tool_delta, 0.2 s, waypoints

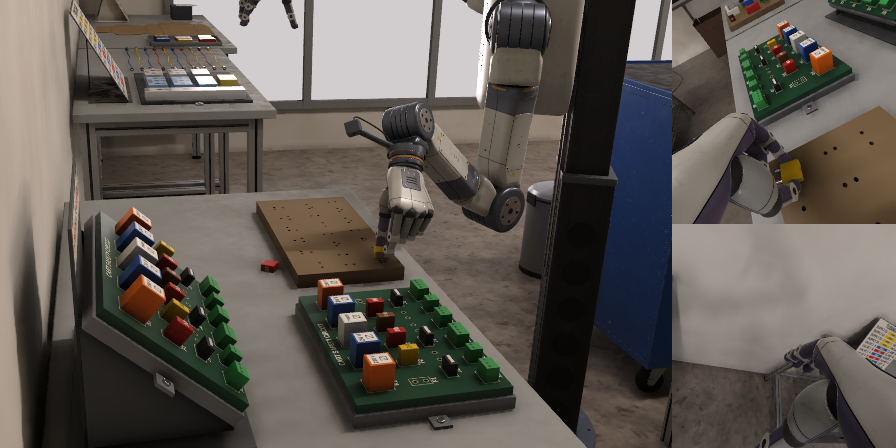R -144 227 1930, 0 100 0, -99 0 17, 96, tips 15 -12 123, 21 106 124, 4 106 125, -13 107 122, -28 104 102. L 99 513 1286, -25 97 -7, -24 0 97, 10, tips 16 -29 124, 16 -64 125, 7 -45 63, -10 -43 56, -22 -42 51. Base. Camera 554, 1 35 94, 100 -4 0

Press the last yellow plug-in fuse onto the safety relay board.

R500500500 L499500503506499502490t501487496i501512496m500500500r500500500l501501501 B500500500
